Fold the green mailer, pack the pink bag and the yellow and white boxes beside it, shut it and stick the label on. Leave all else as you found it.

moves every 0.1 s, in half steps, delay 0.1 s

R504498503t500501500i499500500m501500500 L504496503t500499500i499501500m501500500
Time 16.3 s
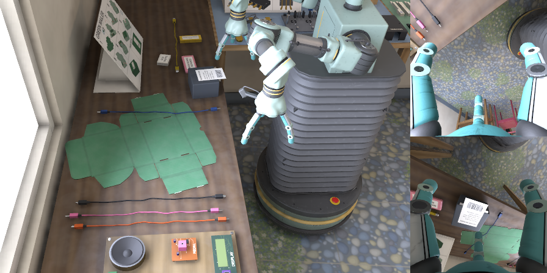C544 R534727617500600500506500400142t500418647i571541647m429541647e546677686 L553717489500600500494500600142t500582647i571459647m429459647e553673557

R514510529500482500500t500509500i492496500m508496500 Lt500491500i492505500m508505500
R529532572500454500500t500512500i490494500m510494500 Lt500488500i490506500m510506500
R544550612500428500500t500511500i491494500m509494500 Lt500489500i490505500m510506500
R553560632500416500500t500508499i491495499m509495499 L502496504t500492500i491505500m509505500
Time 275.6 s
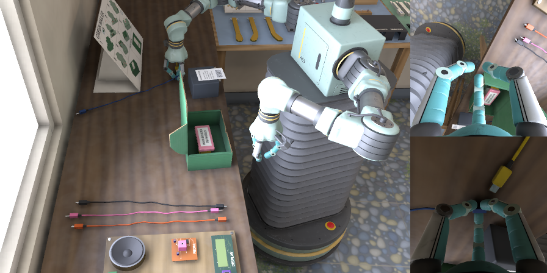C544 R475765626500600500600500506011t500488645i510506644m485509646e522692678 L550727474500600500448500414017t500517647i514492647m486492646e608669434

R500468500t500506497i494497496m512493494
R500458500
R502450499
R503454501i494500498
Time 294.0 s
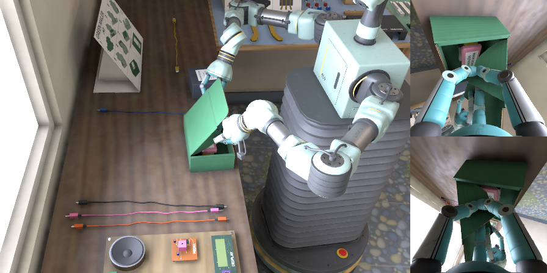C544 R510738548463577449588511453002t500493646i508499645m493510646e541700647 L519739499450578538430489430001t500502645i504493646m486494647e581684416

R512526507507482523500 L514522496488518521500
R508516507506484517500 L509512496490516516500
L505506497493512510500
R504506503502494504500m516484487
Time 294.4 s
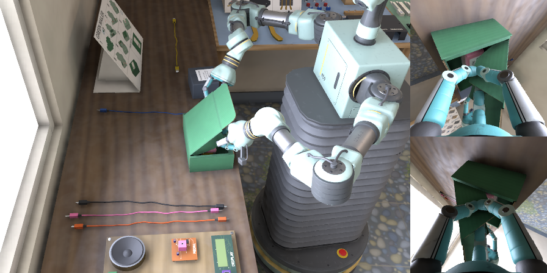C544 R511741549458574448589523461002t500493646i507500645m491508647e543702650 L520742498445575537426477437001t500502645i504493646m486494647e583687414

Rm517485487
hold
hold
R501498502500500500500
hold
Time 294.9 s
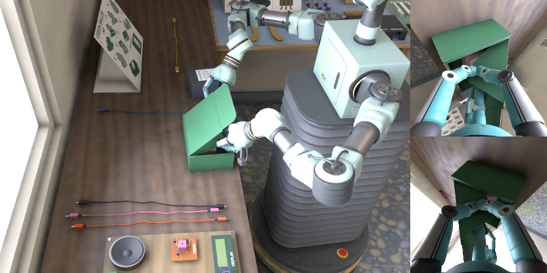C544 R511741549458574448589524462002t500493646i507500645m491508647e543702650 L520742498445575537425476438001t500502645i504493646m486494647e583687414

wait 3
Rt500510494i486495492m512489491 Lt500490494i486513489m519509489
Rt500503499i496498498m504497498 Lt500492496i489511492m516507491
Rt500498500i501501500m499500500 Lt500494497i492510494m513506493
Rt500497500i503502500m498501500 Lt500495498i493509495m512505494
Rt500496500i503503500m497502500 Lt500496498i494508495m511504494
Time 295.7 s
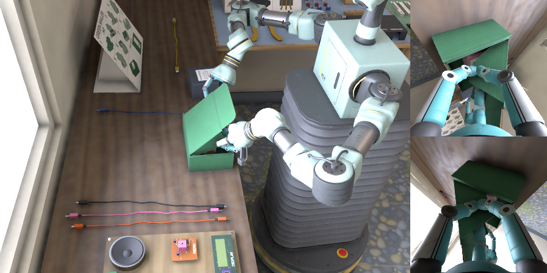C544 R511741549458574448589524462005t500491646i509501646m490509647e543702650 L520742498445575537425476438002t500503645i504493646m486494647e583687414

Rt500494500i504503500m496502500 Lt500496498i495508496m510503495
Rt500490500i506506501m495502500 Lt500497498i495507496m509503495
Rt500493500i505507501m497500500 Lm509502496
Ri504507501m499499500 Li495506496
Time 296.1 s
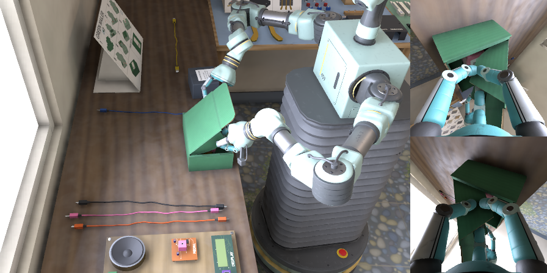C544 R511741549458574448589524462018t500483646i514505646m485511647e543702650 L520742498445575538425476438002t500504645i505493646m485495647e583687414

Rt500501500 Lt500497499i496506497
R507498501499500498500t500501500i501504500 Lm508502497
R527496505502498490500m500499500
R546496509503498483500
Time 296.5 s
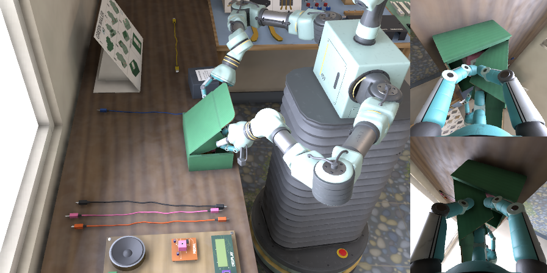C544 R511741550459575448590523462021t500482646i517509646m485510647e544702650 L520742498445575538425476438003t500504646i506493646m485495647e583687414

R561492513505498478500i499501500
R561490518505500478500
R543490531503500483500i499498500
R521492550i499498500
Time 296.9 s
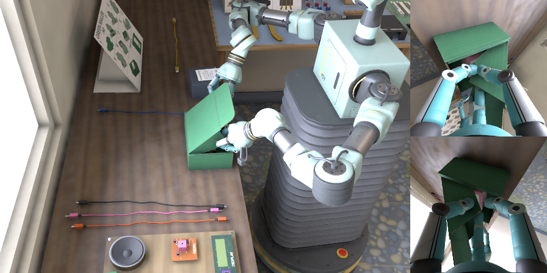C544 R521740552468580449592513463021t500482646i517511646m485509647e545700652 L520742498445575538425476438003t500504646i506494647m486495647e583687414

R500496575
R489488585501502493500
R493446552502514471500e516454525
R507398506504526443500
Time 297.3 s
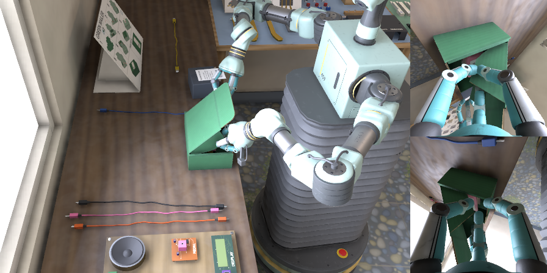C544 R521739564472582450592509462020t500482646i516509646m485509647e553697662 L520742499445575538425476438003t500504646i506494647m486495647e583687414

R518362467505532425500
R526352448507534415500
R531362430507536411500
R535384413507536406500
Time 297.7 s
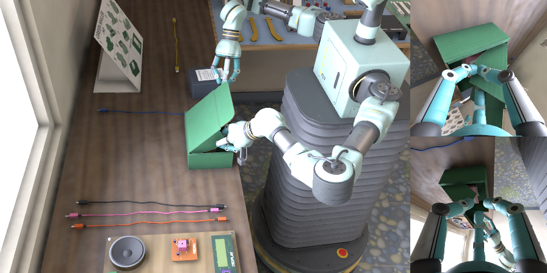C544 R524718559499589455579473445020t500482646i516509646m485509647e541684649 L520742499445575538425476438003t500504646i506494647m486495647e583687414

R533424387506534404500
R533464368506532404500
R531490353506532409500
R528508357507530415500
